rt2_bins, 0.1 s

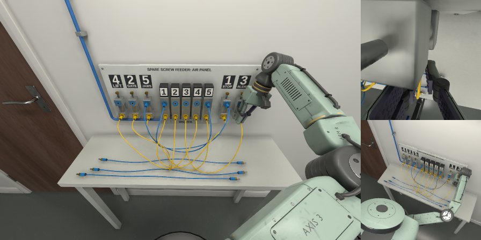R 731 -273 186, 3 23 -97, 3 -97 -23, 12. Base. Head 0 38. Camera 241 0 560, 79 0 -61, 0 -100 0

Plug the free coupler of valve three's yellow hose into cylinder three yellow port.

0 132 128 128 127 127 128 255 128 128 128 128 128
